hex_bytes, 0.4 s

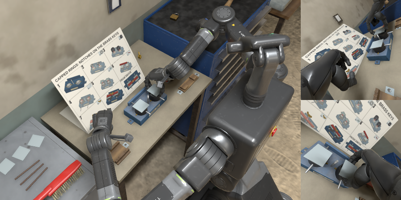R 26 1062 904, 0 100 0, -78 0 63, 53, tips 15 12 125, 24 80 125, 6 80 126, -10 41 61, -21 40 55. L -165 1036 696, -2 91 41, 5 41 -91, 9, tips 17 -30 106, 18 -64 108, 6 -44 74, -10 -40 66, -21 -39 59. Base. Camera 1157, 0 78 62, 100 0 0

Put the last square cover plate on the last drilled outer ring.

80E7F887C82D7FE8009A7800800800800800800800800800800800800800800800800800800800800800E78800800800800800800800800800800800800800800800800800800
